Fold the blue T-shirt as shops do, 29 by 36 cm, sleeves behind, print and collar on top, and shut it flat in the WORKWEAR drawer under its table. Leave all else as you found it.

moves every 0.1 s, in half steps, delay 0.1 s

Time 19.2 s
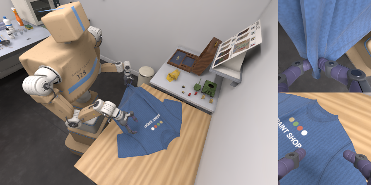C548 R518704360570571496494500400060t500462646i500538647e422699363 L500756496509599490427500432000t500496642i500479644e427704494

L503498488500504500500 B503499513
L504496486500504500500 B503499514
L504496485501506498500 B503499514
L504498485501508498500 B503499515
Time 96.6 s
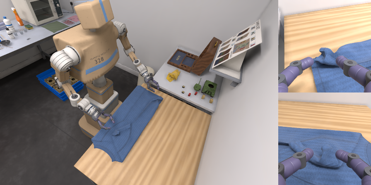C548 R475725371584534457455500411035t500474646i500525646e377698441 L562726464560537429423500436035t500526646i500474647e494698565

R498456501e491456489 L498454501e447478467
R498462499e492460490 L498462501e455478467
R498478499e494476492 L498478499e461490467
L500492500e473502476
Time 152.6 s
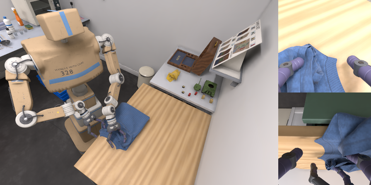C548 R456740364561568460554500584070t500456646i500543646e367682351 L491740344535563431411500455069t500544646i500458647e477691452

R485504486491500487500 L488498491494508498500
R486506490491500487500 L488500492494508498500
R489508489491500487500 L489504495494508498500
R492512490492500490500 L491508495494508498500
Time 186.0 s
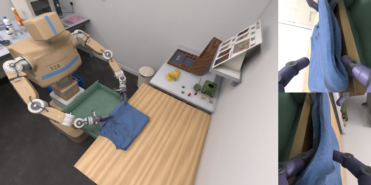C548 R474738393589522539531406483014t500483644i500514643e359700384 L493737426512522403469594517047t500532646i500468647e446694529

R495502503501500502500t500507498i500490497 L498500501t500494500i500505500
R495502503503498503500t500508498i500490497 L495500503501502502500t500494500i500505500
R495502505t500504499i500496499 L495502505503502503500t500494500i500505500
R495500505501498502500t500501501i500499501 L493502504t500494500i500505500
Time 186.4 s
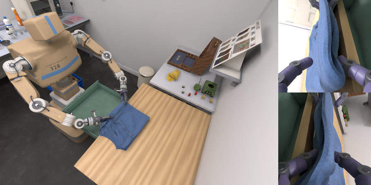C548 R474739393589523540532407481007t500486644i500510643e360699385 L494739426510523403467593519035t500525646i500474647e444696525

Rt500500501i500500501 L493500504499500502500t500494500i500505500
R496496501t500500501i500501501 L493500504t500494500i500505500
R493498496 L493500504t500494500i500505500
R489496493 L493500504t500494500i500505500
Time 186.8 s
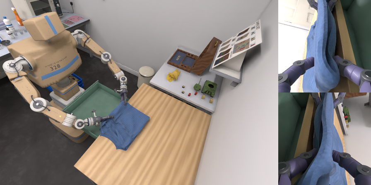C548 R474740393588523541534408481010t500485645i500512645e361699385 L493740426509524403466592519022t500518646i500480647e443697525

R483496485i500500501 L492500506t500494500i500506500
R479496478t500501500i500501501 L492500506t500494500i500506500
R476496473 Lt500494500i500506500
R477496471 L493498504t500493499i500507499
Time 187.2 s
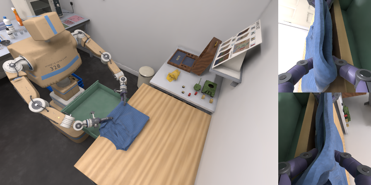C548 R471740390588524541534408481012t500485646i500513646e360699384 L493741426509524403466592519010t500512647i500485647e443698525

R477494469i500499500 Lt500492499i500507499
R477494471 Lt500494499i500505499
R477494471t500501500 Lt500485492i500522490
R477496471 Lt500473483i500539476
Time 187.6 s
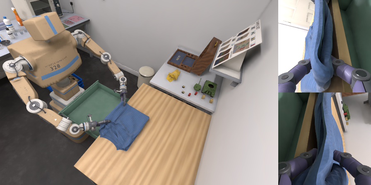C548 R468740383588524541534408481012t500485646i500514647e358698381 L493742426509524403466592519007t500509648i500485648e443698525

R476494473 Lt500465475i500549463
R476494475
R477494477e499496496 Li500548465
R481496480e502496499
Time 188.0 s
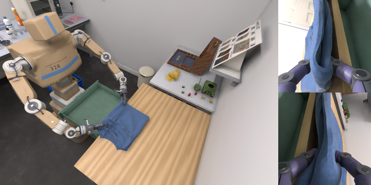C548 R464740376588523541534408481012t500485646i500514647e357697380 L493742426509524403466592519003t500507647i500487647e443698525

R487496488
R489494493
hold
hold
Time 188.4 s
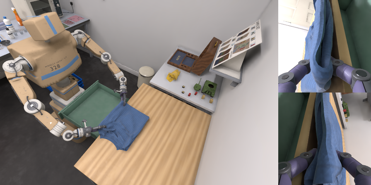C548 R462740372588524541534408481012t500485646i500514647e356696379 L493742426509524403466592519003t500507647i500487647e443698525

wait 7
Rt500502499i500498499
Rt500510496i500485494
Rt500521489i500470483
Rt500530482i500459471
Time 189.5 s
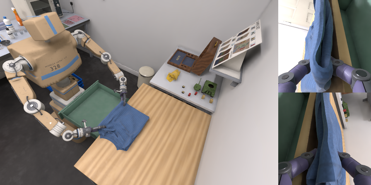C548 R461740372588524541534408481006t500488645i500510645e356696379 L493742426509524403466592519003t500507647i500487647e443698525

Rt500530482i500459470
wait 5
R495490505503500505500 L495488503503500503500
R495484505506500510500 L495482503506500508500
R495472505508500515500 L495468505508500515500
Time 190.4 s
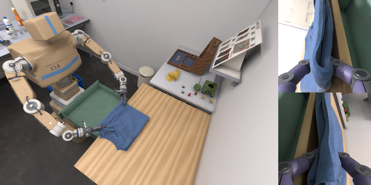C548 R462740372588525541536409480004t500489644i500510645e356696379 L493741426509525404465591521003t500507647i500487647e443697525

R493462504512500518500 L494460507511500520500
R492452506513500520500 L494450507513500522500
R490450506513500522500 L492446506513500522500
R490448508513500522500 L492446508513500520500e516436500
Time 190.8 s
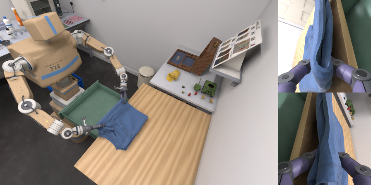C548 R461733373584533543547416473004t500489644i500509645e354690374 L492733427505533406452584527003t500507647i500487647e450687530

R489452509513500522500 L491450510513502520500e511446499
R489450511513500522500 L489446509513502522500i500547465e508452502
R486446513513500522500 L487444511513502522500e506454502
R486442515513500522500 L486438513515500523500e504448501
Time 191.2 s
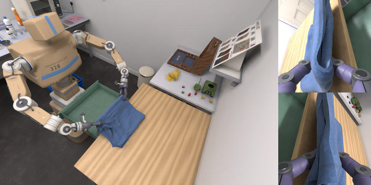C548 R459723374578542546559427466004t500489644i500509645e355681371 L490723428499541409440573534003t500507647i500488647e453674533

R483444516513500520500 L486442515515500523500e500452500
R483442518513500520500 L485440517513500522500e501454498
R480446519513498522500 L485446519513500520500
R480444521513498522500 L482444520513500520500
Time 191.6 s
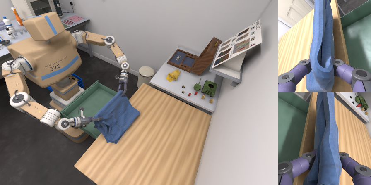C548 R457712376571549550569440460003t500489644i500509645e356672370 L488712431492549413430559540003t500507647i500488647e454663535

R477442525513500520500 L477442523513502522500
R472446528513500520500 L475444524511502520500
R469450529511500520500 L472448526511500520500
R472456528510498517500 L475456524510500517500
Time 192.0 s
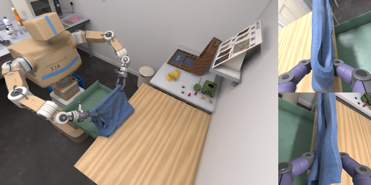C548 R452701380564554555577455455003t500489645i500509645e358662372 L483701435484554418422545544003t500507647i500488647e453654537

R477466525508498515500 L478466521509502513500
R482476520506500510500 L486476515506500510500
R486484515505500505500 L489484509504500507500
R489492509 L492490506
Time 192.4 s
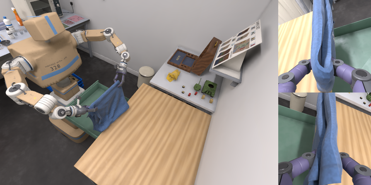C548 R448695384559557558581464453003t500489645i500509645e359656373 L479695438479557420419535546003t500507647i500488647e453649540

hold
hold
L497498503
L497498503
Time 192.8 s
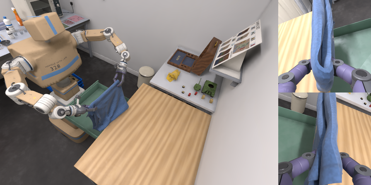C548 R448695384558557558581465453003t500489645i500509645e358656373 L479695439478557421418534547003t500507647i500488647e453648540

hold
hold
R494498507
R492500508
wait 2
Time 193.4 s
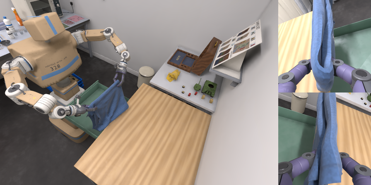C548 R448695385558557558581465453003t500489645i500509645e358656373 L479695439478557421419534547003t500507647i500488647e453648540

R495496505
hold
hold
hold
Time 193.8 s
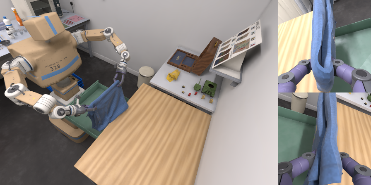C548 R448695385558557558581465453003t500489645i500509645e358656372 L479695439478557421419534547003t500507647i500488647e453648540

hold
hold
hold
hold
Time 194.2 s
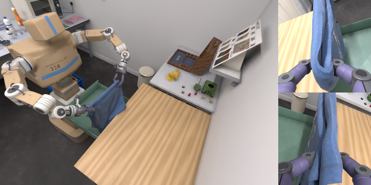C548 R448695385558557558581465453003t500489645i500509645e358656372 L479695439478557421419534547003t500507647i500488647e453648540

hold
hold
hold
hold
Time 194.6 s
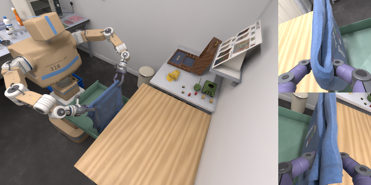C548 R448695385558557558581465453003t500489645i500509645e358656372 L479695439478557421419534547003t500507647i500488647e453648540

hold
hold
hold
hold
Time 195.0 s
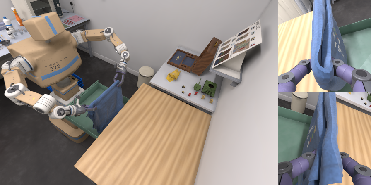C548 R448695385558557558581465453003t500489645i500509645e358656372 L479695439478557421419534547003t500507647i500488647e453648540

hold
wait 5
R488494513501500504500 L491494510501500502500
R480492521502500507500 L481490518503500505500e503502511
R467488530506500508500 L469486529504500507500
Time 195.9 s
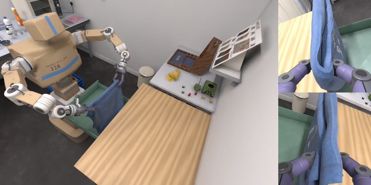C548 R447695386557558559582467453003t500489645i500509645e357656372 L478695440478557421418533547003t500507647i500488647e453648541

R456488538508500510500e464514473 L459486536506500510500
R451490543506500510500e458516472 L456488540508500510500
R449492542506500510500e463518477 L452492541508500510500
R452492539506500508500e468516481 L452492539506500510500
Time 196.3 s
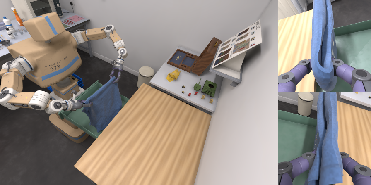C548 R438693393554559560584474452003t500489645i500509645e349659366 L470692446475559423416526548003t500507647i500488647e453646549

R450500538506500510500 L452500539506502510500
R451498536506498508500 L455496537504502507500
R450500538507498506500 L451500536504502507500
R451500536505500505500 L451502536504500507500
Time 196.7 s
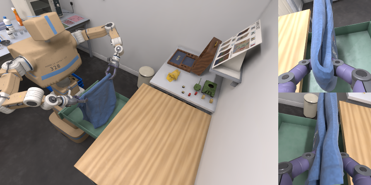C548 R428693400550560563585480451003t500489645i500509645e341664362 L460692454471560425415520549003t500507647i500488647e452645558

R451502536503500505500 L451504536
R451504536503498505500 L451502536503500505500
R451504536505498505500 L451504534503502505500
R449506534505498505500 L451506534503502505500e494502529
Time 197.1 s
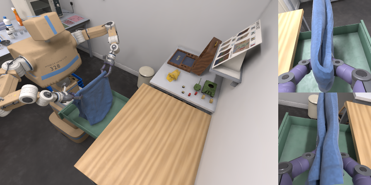C548 R418694407548560564585484451003t500489645i500509645e333668359 L450694461469560426414516549003t500507647i500488647e451646567

R449508534503500505500 L449508534502500507500e492500529
R449508534503500505500 L449508534504500507500e493502527
R450508532505498505500 L452508532
R450512530505498505500 L452510532503502505500
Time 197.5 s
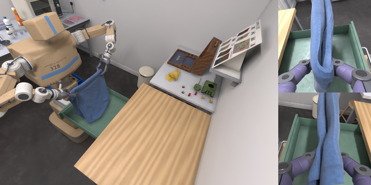C548 R408696414546561565586488450003t500489645i500509644e326671358 L439696467467560428414511549003t500507647i500488646e449647574

R450512530 L450514530
R450516530501500502500 L450516530503500505500
R451518528503500503500 L452518531
R453522527503500505500 L453524529503500503500e501536519
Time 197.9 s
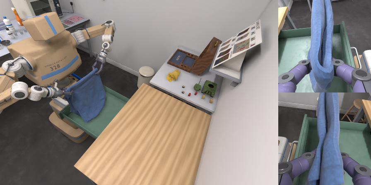C548 R397700420545561566586491450003t500489645i500509644e318674357 L429699473465560428413509549003t500507647i500488646e448649580

R455526527503498505500 L455526527503500503500e504556516
R465524523 L465524523
R472522517501500502500 L474520518501502502500
R481516509501500502500 L482516512501502502500
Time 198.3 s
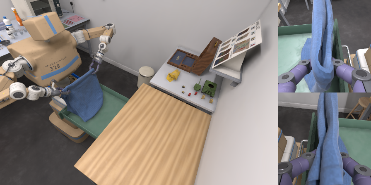C548 R389705425543561567587493450003t500489645i500509644e310675357 L421705478464561429413507549003t500507647i500488646e448658584

R488510507 L488512505501500502500
hold
R498500501
hold
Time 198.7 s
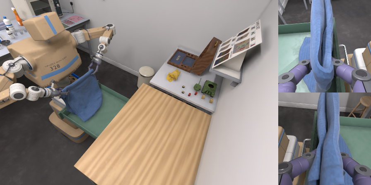C548 R387708426542561567587494450003t500489645i500509644e308676357 L419707479463561430413505550003t500507647i500488646e447659584

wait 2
L499498504
R500496500
R501496498
R501498498
hold
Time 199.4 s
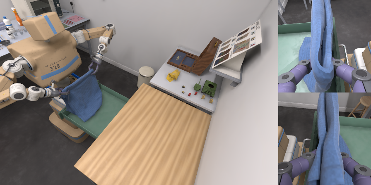C548 R388707425542561567587494450003t500489645i500509644e308676357 L419707479463561430413505550003t500507647i500488646e447659585

hold
hold
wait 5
R498492499 L498492501e502508499
R498480499e508500502 L498480501e503518497
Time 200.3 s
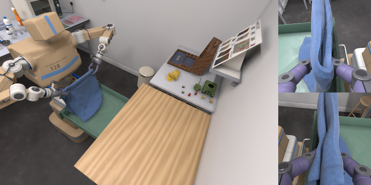C548 R388708425542561567587494450003t500489645i500509644e308676357 L419707479463561430413505550003t500507647i500488646e447659585

R498462501e511492505 L498464501e504516495
R497452503e511480505 L499452502e502506494
R499448502e511472505 L499448502e501500490
R499456502e509474505 L498456501e501500490
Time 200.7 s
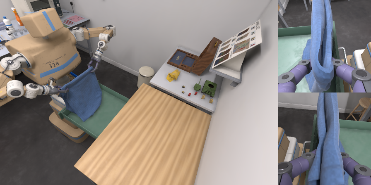C548 R388700425542561567587494450003t500489645i500509644e309674358 L419699479463561430413505550003t500507647i500488646e448661584

R498470501e507484504 L498470499e499510487
Re507500504 L500486500e501520490
Le500518494
hold
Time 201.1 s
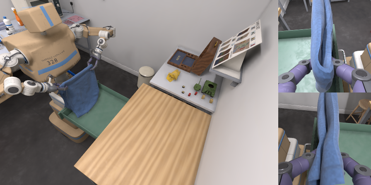C548 R388695425542561567587494451003t500489645i500509644e311670359 L419695479463561430413505550003t500507647i500488646e448663582

hold
hold
hold
hold
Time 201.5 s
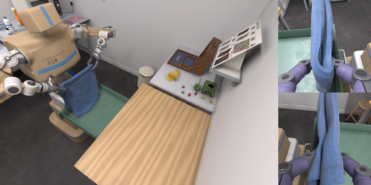C548 R388695425542561567587494450003t500489645i500509644e311671359 L419695479463561430413505550003t500507647i500488646e448664582

hold
hold
hold
hold
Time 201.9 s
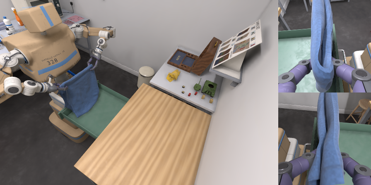C548 R388695425542561567587494450003t500489645i500509644e311670359 L419695479463561430413505550003t500507647i500488646e448664582

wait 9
R498494501 L498494501
R498484501e506494502 L498484501e501496496
R498470501e506482502 L497470503e499488496
R499458502e506468502 L497458503e500478494
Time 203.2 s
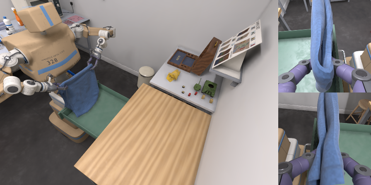C548 R388693425542561567587494450003t500489645i500509644e311670359 L419693479463561430413505550003t500507647i500488646e448664581

R499446502e508460500 L498446501e500470492
R498448501e506460502 L499448502e500468492
R498454499e503462503 L499454502e499466496
R498454501e503462503 L498454501e499464496
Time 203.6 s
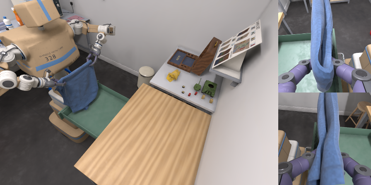C548 R388683425542561567587494450003t500489645i500509644e312662359 L419683479463561430413505550003t500507647i500488646e448658580

R498454501e504460501 L498454501e499464496
R498454501e504460501 L498456501e499466496
R498456499e502460501 L499458502e499466496
R498458501e501464502 L499458502e499468496
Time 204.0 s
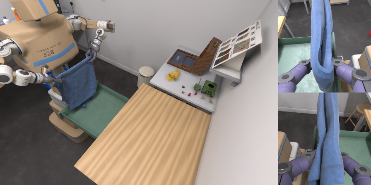C548 R388674425542561567587494450003t500489645i500509644e312654360 L419674479463561430413505550003t500507647i500488646e447650580

R498456501e503462503 L499456502e499466496
R498454501e504458501 L498452501e499464496
R498458501e504462501 L498456501e499468496
R498466501e501468502 L498466501e497474495
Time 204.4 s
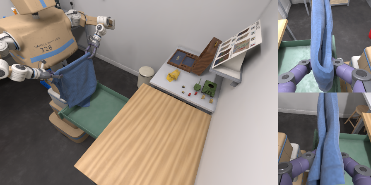C548 R388666425542561567587494450003t500489645i500509644e312645360 L419665479463561430413505550003t500507647i500488646e447643579

R498482501e501480502 L499482502e497486497
Le498496499
hold
hold
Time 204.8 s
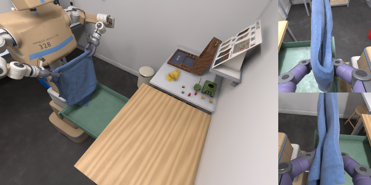C548 R388663425542561567587494451003t500489645i500509644e312641360 L419663479463561430413505550003t500507647i500488646e447639578

hold
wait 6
B503500500
B512500500
B522500499
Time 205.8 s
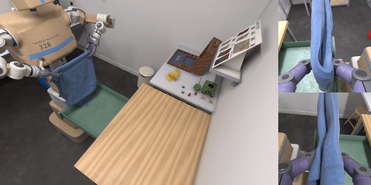C548 R388663425542561567587494450003t500489645i500508644e312641360 L419662479463561430413505550003t500507647i500488646e447639578

R505498497 B530500499
B533500499
B530500499
B522500499
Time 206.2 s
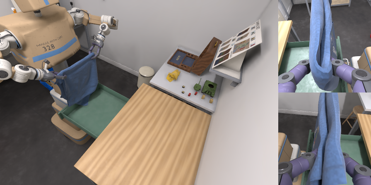C548 R398663419542561567587495450003t500489645i500508644e322641355 L429663473463561430414505550003t500507647i500488646e457639572

B511500500
hold
hold
hold
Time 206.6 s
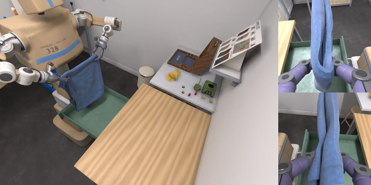C548 R403663416542561567587494450003t500489645i500508644e326641352 L434662470463561430414505550003t500507647i500488646e462639570

hold
hold
R498498501 L498498501
hold
